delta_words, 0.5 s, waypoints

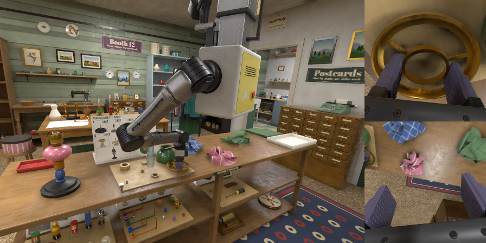R 187 -62 1402, 0 100 0, 58 0 81, 94. L 7 488 976, 0 100 0, -3 0 100, 60. Base. Camera 524, 1 23 97, 100 -6 0

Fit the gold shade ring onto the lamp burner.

R right 0 L left 14 up 106 near 5 close 10 B500500500
